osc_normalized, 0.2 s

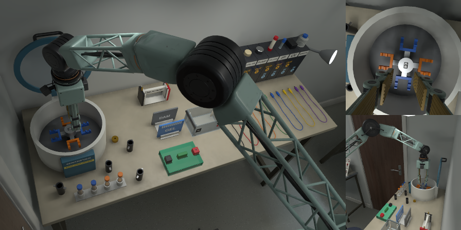R 798 586 1017, 0 0 -100, 100 0 0, 48. Base. Camera 95 651 1997, 50 -36 -79, -39 -91 16

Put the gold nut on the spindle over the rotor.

[-0.057, -0.247, 0.097, 0.000, 0.000, 0.000, 0.46, 0.000, 0.000, 0.000]
